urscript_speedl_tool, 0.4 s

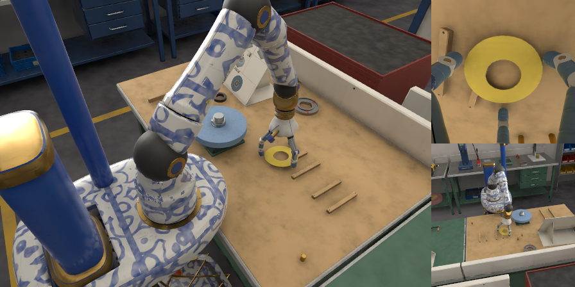R 225 738 711, 8 99 -13, -39 15 91, 118, tips 0 -67 146, 58 33 147, -58 34 146. Base. Camera 759, 0 70 72, 100 0 0

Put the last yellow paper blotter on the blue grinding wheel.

speedl(in_tool([0.000, 0.000, 0.000, 0.00, 0.00, 0.00]), a=5)
rq_move(68)
set_thumb([0.000, 0.025, 0.001])
set_index([-0.017, -0.008, 0.002])
set_middle([0.020, -0.013, 0.000])
set_base([0.000, 0.000, 0.000])
